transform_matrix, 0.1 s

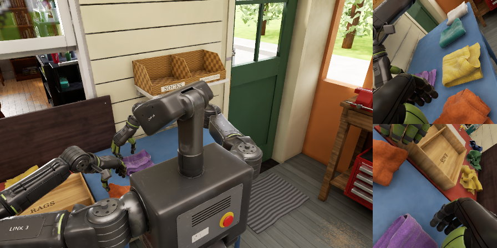R 543 4 887, 14 -9 -99, 1 100 -9, 40, tips 15 19 124, 21 74 125, 4 74 125, -13 75 121, -27 76 109. L 355 118 917, 15 -8 -99, -42 90 -13, 60, tips 15 -9 124, 21 -84 125, 4 -84 125, -12 -85 121, -27 -87 109. Base. Camera -412 290 1536, 75 -48 -46, -55 -84 -2
right matrix: -0.991 0.007 0.136 0.543 -0.006 0.996 -0.089 0.004 -0.136 -0.089 -0.987 0.887; gripper: 0.040; thumb: 0.015 0.019 0.124; index: 0.021 0.074 0.125; middle: 0.004 0.074 0.125; ring: -0.013 0.075 0.121; little: -0.027 0.076 0.109
left matrix: -0.895 -0.421 0.148 0.355 -0.436 0.897 -0.079 0.118 -0.100 -0.135 -0.986 0.917; gripper: 0.060; thumb: 0.015 -0.009 0.124; index: 0.021 -0.084 0.125; middle: 0.004 -0.084 0.125; ring: -0.012 -0.085 0.121; little: -0.027 -0.087 0.109
base: 0.000 0.000 0.000

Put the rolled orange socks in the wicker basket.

right matrix: -0.991 -0.002 0.132 0.547 -0.014 0.996 -0.090 0.008 -0.131 -0.091 -0.987 0.882; ring: -0.013 0.074 0.121; little: -0.027 0.077 0.109
left matrix: -0.893 -0.425 0.149 0.354 -0.439 0.895 -0.080 0.118 -0.099 -0.137 -0.986 0.914
